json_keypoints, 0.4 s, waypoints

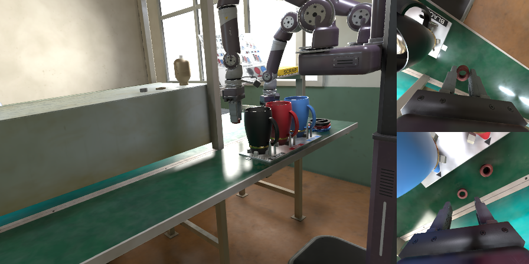R 489 -133 851, 4 -2 -100, 34 94 0, 53. L 326 305 954, -1 1 -100, -34 94 1, 29. Base. Camera -418 1100 1197, 75 -61 -25, -64 -76 -9
{"right": {"points": [483.6, -131.1, 970.8, 476.3, -167.3, 851.0, 500.7, -98.8, 850.9]}, "left": {"points": [327.0, 304.3, 1074.1, 317.9, 328.2, 954.2, 334.7, 281.6, 953.9]}, "base": [0.0, 0.0, 0.000]}

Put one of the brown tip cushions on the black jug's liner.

{"right": {"points": [483.3, -131.5, 970.9, 476.1, -167.7, 851.1, 500.5, -99.2, 851.0]}, "left": {"points": [353.1, 206.6, 1112.9, 344.4, 229.3, 993.0, 360.7, 184.2, 992.9]}, "base": [0.1, -0.1, 0.000]}
